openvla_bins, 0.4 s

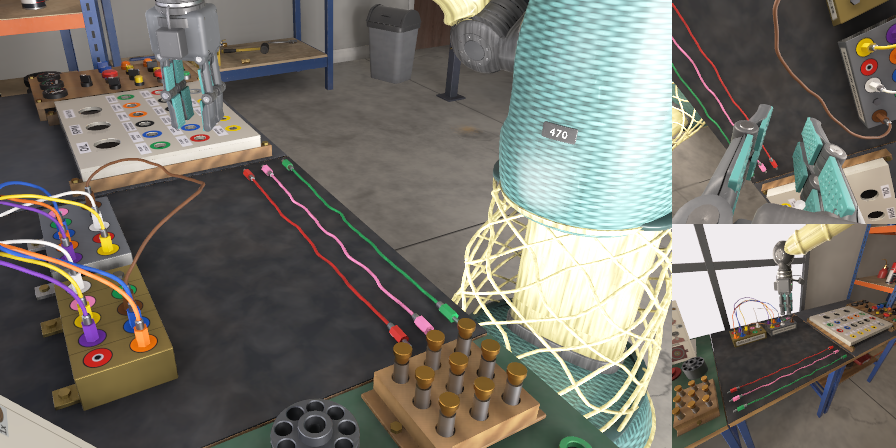R -201 -163 859, 1 83 56, -97 -12 19, 35. Base. Camera 531, 0 -86 -51

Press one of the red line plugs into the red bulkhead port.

131 104 182 170 98 104 80 128 128 128
